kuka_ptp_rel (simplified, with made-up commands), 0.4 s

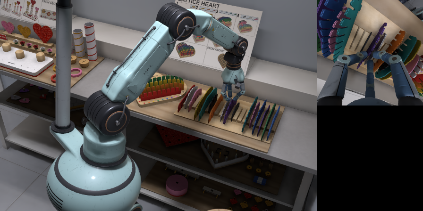R joints 2 33 85 -3 51 -116, 551 -36 891, 2 -5 -100, -43 90 -6, 16, tips 0 -16 147, 13 8 147, -14 8 146. Torso joints 231. Base. Camera -546 -914 1906, 49 62 -61, 78 -62 0

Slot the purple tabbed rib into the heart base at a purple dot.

PTP_REL {A1 0.05, A2 0.61, A3 -0.21, A4 0.00, A5 -0.38, A6 -0.03}
GRIP(16.2)
